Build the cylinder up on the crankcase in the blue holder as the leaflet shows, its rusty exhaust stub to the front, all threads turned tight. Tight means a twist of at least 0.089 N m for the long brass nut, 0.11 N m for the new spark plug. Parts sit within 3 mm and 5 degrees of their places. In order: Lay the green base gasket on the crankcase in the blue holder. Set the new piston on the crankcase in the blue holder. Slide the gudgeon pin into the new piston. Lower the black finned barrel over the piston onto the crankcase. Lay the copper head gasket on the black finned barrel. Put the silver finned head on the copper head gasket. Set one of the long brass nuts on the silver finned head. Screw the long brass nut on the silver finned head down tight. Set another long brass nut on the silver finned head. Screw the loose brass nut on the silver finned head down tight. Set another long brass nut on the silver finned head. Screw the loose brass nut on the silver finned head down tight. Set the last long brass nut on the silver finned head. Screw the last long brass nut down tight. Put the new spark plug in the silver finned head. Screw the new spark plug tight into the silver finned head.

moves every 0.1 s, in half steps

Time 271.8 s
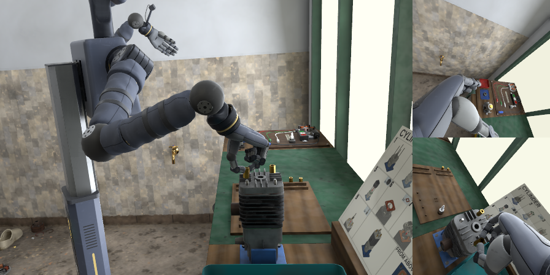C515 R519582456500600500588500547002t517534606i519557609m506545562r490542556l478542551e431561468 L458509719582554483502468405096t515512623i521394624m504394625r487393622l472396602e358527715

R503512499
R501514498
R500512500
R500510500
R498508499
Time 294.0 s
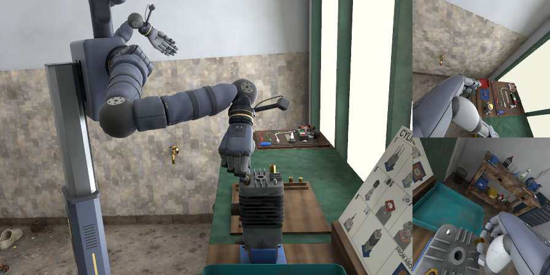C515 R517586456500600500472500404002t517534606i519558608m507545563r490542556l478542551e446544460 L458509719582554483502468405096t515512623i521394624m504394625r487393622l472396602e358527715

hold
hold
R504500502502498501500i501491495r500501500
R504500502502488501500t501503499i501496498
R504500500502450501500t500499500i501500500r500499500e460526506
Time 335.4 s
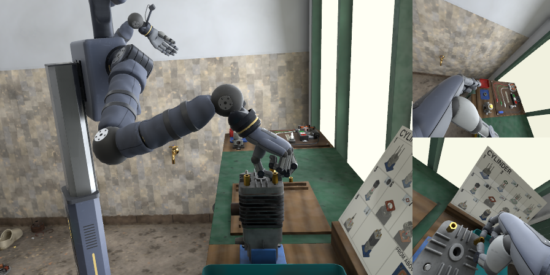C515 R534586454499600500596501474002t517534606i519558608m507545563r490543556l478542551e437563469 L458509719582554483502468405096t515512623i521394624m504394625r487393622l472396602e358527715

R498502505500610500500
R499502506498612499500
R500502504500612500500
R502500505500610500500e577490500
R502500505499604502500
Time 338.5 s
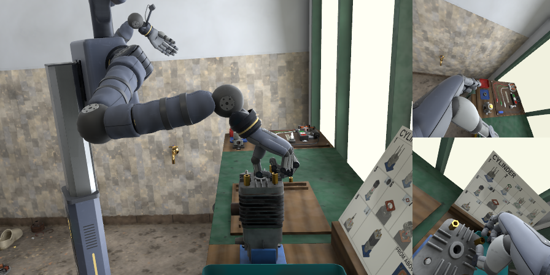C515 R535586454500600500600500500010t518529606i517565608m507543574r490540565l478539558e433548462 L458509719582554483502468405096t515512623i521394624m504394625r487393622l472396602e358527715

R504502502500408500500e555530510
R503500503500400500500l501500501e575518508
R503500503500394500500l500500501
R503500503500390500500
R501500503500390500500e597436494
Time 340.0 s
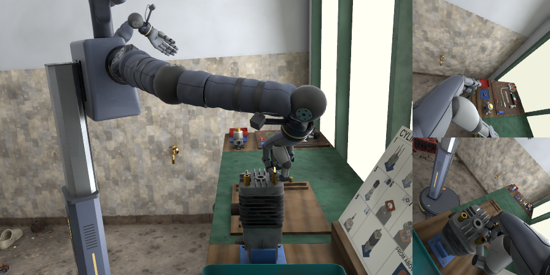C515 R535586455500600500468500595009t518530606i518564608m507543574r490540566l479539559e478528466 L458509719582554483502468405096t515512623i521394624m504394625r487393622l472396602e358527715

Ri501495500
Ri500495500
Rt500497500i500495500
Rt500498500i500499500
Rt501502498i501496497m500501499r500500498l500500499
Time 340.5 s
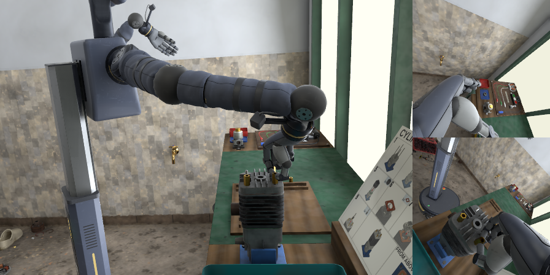C515 R535586455500600500468500595004t518532606i518559608m507543574r490540566l479539559e478528466 L458509719582554483502468405096t515512623i521394624m504394625r487393622l472396602e358527715

Rt501507497i502493496m500500497r500500497l501500497
Ri501493496m500500497r500500497
Rm500500497r500500497l501501497
R499500497500502500500t500506497i501492496m500500497r500500497
R501500498500534500500m500500497r500500497l500500498
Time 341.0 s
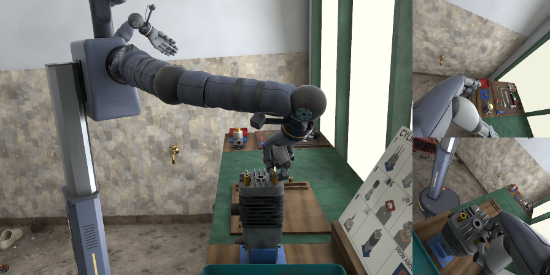C515 R535586455500600500469500595002t518534605i518558607m507543570r490540562l479540556e478528466 L458509719582554483502468405096t515512623i521394624m504394625r487393622l472396602e358527715

R501502498500574500500t500508497i502490495m500500497r500500497l500500498
R499502497501598498500m500500497l500500498
R497502497500608500500m500500497r500501497l500501498e394570482
R497502497500612500500
R497502497498614499500t501508496m500501498l500501498
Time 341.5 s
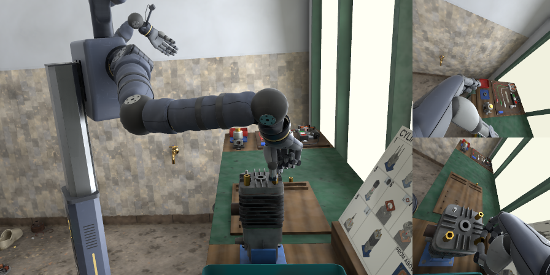C515 R536586455500600500552500585002t517534606i518558608m507543565r491541558l479541552e455545462 L458509719582554483502468405096t515512623i521394624m504394625r487393622l472396602e358527715

R496502498498614499500m500501498r499501499e407566515
R496502498500612500500e426564523
R497502501501610498500
R497502501501606498500m500501499r500501499
R497502503500604500500
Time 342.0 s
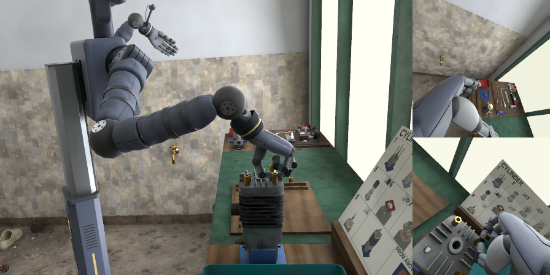C515 R535586454500600500600500499002t518534606i518558608m507545563r490541557l478541551e436558466 L458509719582554483502468405096t515512623i521394624m504394625r487393622l472396602e358527715

R498502504500604500500e501522512
R498502504500606500500
R500502504500610500500
R500502504499612502500
R502502505499612502500e586496504
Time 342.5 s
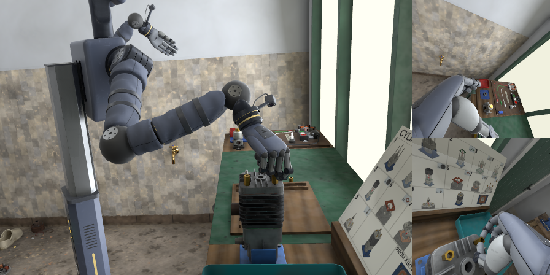C515 R534586454501600501552500415003t518534606i518558608m507545562r490542556l478541551e444563469 L457509719582554483502468405096t515512623i521394624m504394625r487393622l472396602e358527715

R502502505499604502500
R503500503499586502500e575482504
R505500502499570502500e555430475
R505500502499566502500e549380456
R504500502499576502500e562356465
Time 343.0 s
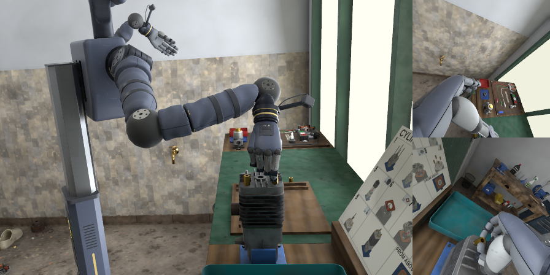C515 R533586455501600500476500403003t517534606i518558608m507545562r490542556l478541551e461549465 L457509719582554483502468405096t515512623i521394624m504394625r487393622l472396602e358527715

R504500502502592501500e576366488 Le504504502
R505500502502574501500
R505500502499534502500e530466507
R504500500502508501500
hold
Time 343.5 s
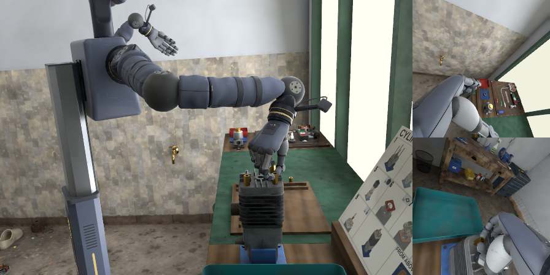C515 R534586455500600500434500425003t517534606i518558608m507545562r490542556l478541551e472531464 L458509719582554483502468405096t515512623i521394624m504394625r487393622l472396602e358527715

R504500500500500500500r500501500
Rt501504499i501495498
R504500500500496500500t500499500i500499500r500499500
R503502499502468501500t500498500i500502500r500499500
R503502497502424501500t500497500i500503500
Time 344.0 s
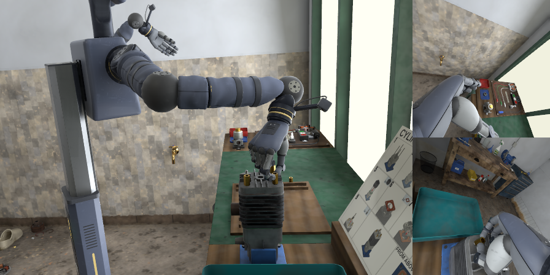C515 R534586455500600500441500419004t517533606i518559609m507545562r490542556l478541551e470532463 L458509719582554483502468405096t515512623i521394624m504394625r487393622l472396602e358527715

R501502498500396500500t500496501i500504499
R496498498500390500500t500498500e403570491
R496498498500390500500t500499500i499503500m500499502r500500502l500499501e400582503
R501500498500388500500i499502500m500499506r500500504l500499503e402566508
R503502499500388500500r500499503l500499503
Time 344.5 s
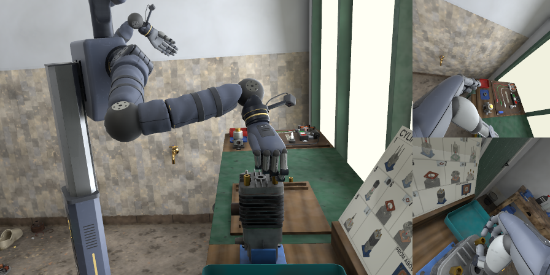C515 R534586454500600500537501407009t517530606i518564608m507544565r490541558l478540552e446548462 L457509719582554483502468405096t515512623i521394624m504394625r487393622l472396602e358527715

R503502499500388500500m500500506r500499506l501499506
R503502499501394498500m500500506e436496501
R503502499501402498500r500500504
R502502501501406498500m499499503r500500502l500500502
R504500502503410499500r500500502
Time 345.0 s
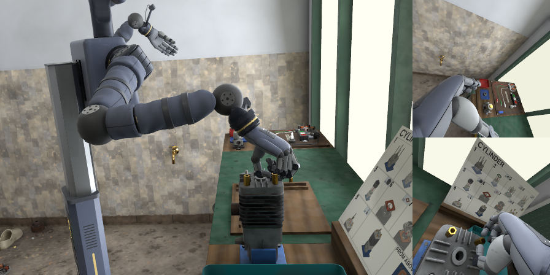C515 R534586454500600499597500477009t517530606i517565608m506544573r490540565l479539558e432548462 L457509719582554483502468405096t515512623i521394624m504394625r487393622l472396602e358527715

R504500500502414501500m500500501e524518504
R504500500500412500500e550540512
R504500502501404498500e569534512
R503500503500396500500e583504505
R503500503500392500500
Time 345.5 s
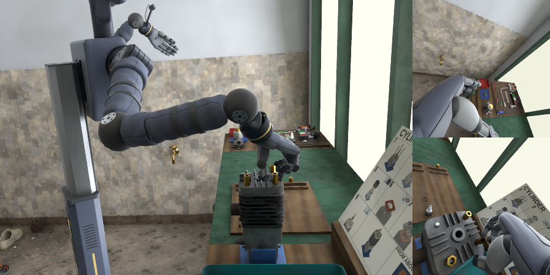C515 R535586454500600500580500560009t517530606i517565608m507544574r490540566l479539559e446553464 L458509719582554483502468405096t515512623i521394624m504394625r487393622l472396602e358527715

R501500503500390500500
R501500503500388500500e600426497
R501500503500388500500
R499500502500388500500e604406519
R499498502500412500500e585414521
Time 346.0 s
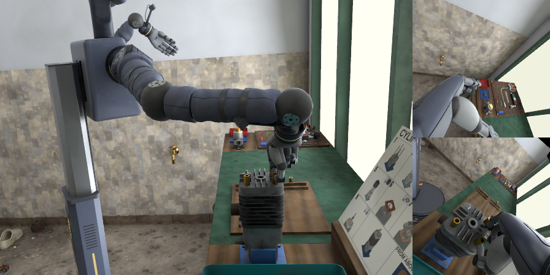C515 R536587456500600501488499599009t517530606i517565608m507544574r490540566l479539559e473533465 L458509719582554483502468405096t515512623i521394624m504394625r487393622l472396602e358527715

R498498499498456499500
hold
R495502498500498500500
hold
hold
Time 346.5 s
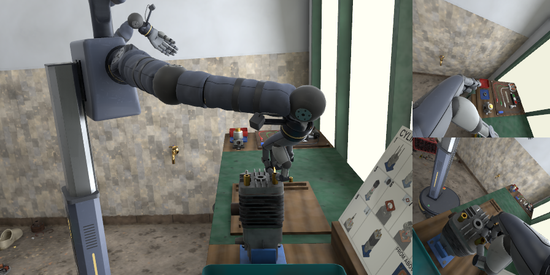C515 R535586455500600500468500595009t517530606i517565608m507544574r490540566l479539559e478528466 L457509719582554483502468405096t515512623i521394624m504394625r487393622l472396602e358527715

R502500501t501505500i501495500
hold
Ri500495500
Rt500499500i501495500
Rt500497500i501495500
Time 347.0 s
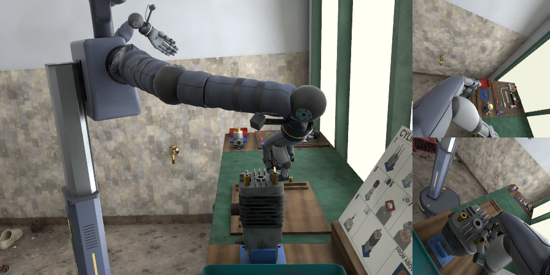C515 R535586455500600500468500595003t518533606i518559609m507544574r490540566l479539559e478528466 L458509719582554483502468405096t515512623i521394624m504394625r487393622l472396602e358527715

Rt500500499i500497498
Rt501505498i501495496m500500497r500500497l500500498
Rt501509496i502492494
R501500498500522500500m500500497r500500497l501500497
R501502498500564500500t500508496i501490495m500500497r500500497
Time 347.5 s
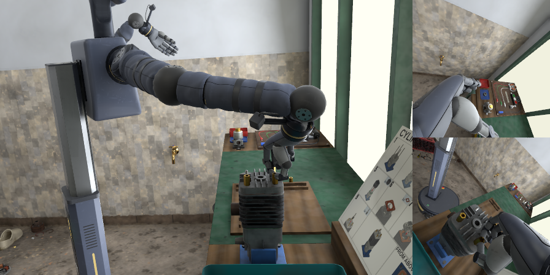C515 R536586456500600500474500597002t518534606i520558608m507544571r490540563l479539557e477529466 L458509719582554483502468405096t515512623i521394624m504394625r487393622l472396602e358527715

R499502497500598500500t500507497i500492496m500500497l501501498e412592482
R498500495500610500500t500508497i501491496m500500497r500500497l500500498
R500500496500614500500t501508496m500500497r500500497l500500498
R499502497500614500500m500500497l500500498
R496502498500612500500m500500497r500501497l500501498e400550507
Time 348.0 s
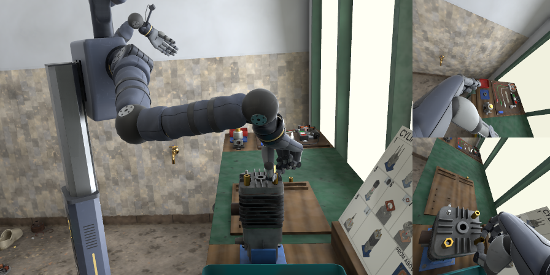C515 R536586454499600500567500575002t518534606i518558608m507544566r491540559l479540554e451551463 L458509719582554483502468405096t515512623i521394624m504394625r487393622l472396602e358527715

R496502498498612499500
R497502501498610499500m500501498l500501498e429538516
R497502501501606498500m500501498r499501499
R497502503500602500500
R498502504500604500500
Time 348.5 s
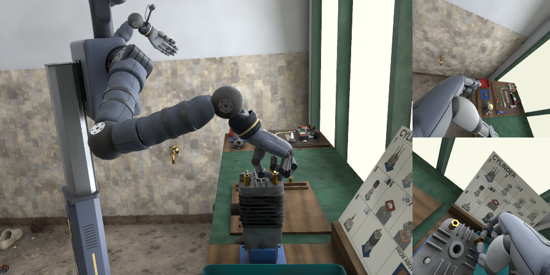C515 R535586454500600500599500483002t518534606i518558608m507545563r490542557l478541551e435560467 L458509719582554483502468405096t515512623i521394624m504394625r487393622l472396602e358527715

R498502504500606500500r500502499l500501500
R500502504499608502500
R500502504499610502500
R502502505499612502500
R502502505499608502500
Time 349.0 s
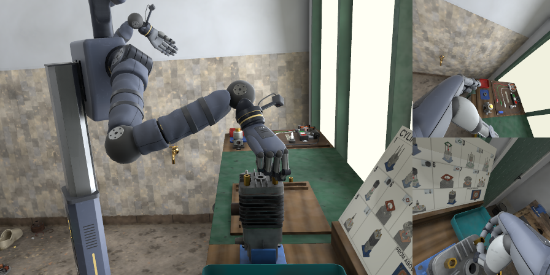C515 R534586454501600501537500407002t518534606i518558608m507545563r490543556l478542551e447563469 L457509719582554483502468405096t515512623i521394624m504394625r487393622l472396602e358527715

R503500503499590502500e581488506
R503500503499572502500e558440478
R504500502501564503500e549386456
R504500502501572503500e558358460
R504500502501588503500e575362484 Le504504502
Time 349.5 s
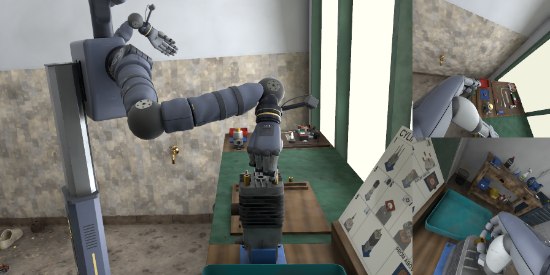C515 R533586455501600500465500406002t517534606i518558608m507545563r490543556l478542551e463544463 L457509719582554483502468405096t515512623i521394624m504394625r487393622l472396602e358526715

R505500502501580503500e567402502
R505500502501544503500
hold
hold
hold
